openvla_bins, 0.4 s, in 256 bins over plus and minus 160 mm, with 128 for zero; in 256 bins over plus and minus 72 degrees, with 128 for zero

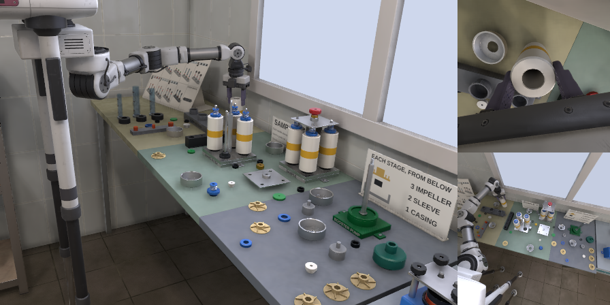R 35 -227 1845, 2 90 45, 86 21 -47, 56. Base. Camera 588, 4 -93 -36

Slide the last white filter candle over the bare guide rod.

127 91 101 128 127 128 122 128 128 128
